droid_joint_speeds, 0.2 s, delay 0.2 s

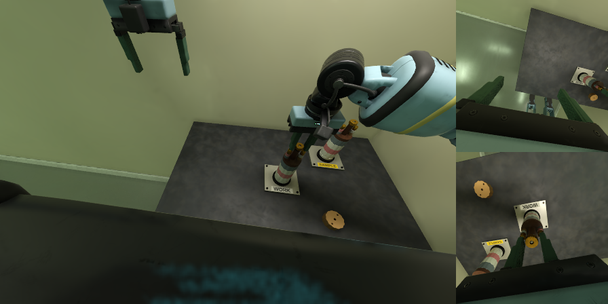R joints 104 38 -82 107 -88 97 -113, 444 -162 212, 0 0 -100, -4 100 0, 31. L joints 142 36 -107 86 119 -98 48, 484 217 395, 0 0 -100, 0 -100 0, 110. Torso joints 488. Base. Camera 126 10 555, 61 8 -79, 13 -99 0

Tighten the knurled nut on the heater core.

[0.02, 0.01, -0.05, -0.01, 0.01, -0.04, -1.93, 0.72, -0.01, 0.00, 0.00, 0.00, 0.00, 0.01, 0.00, 0.00, 0.002, 0.000, 0.000, 0.00]
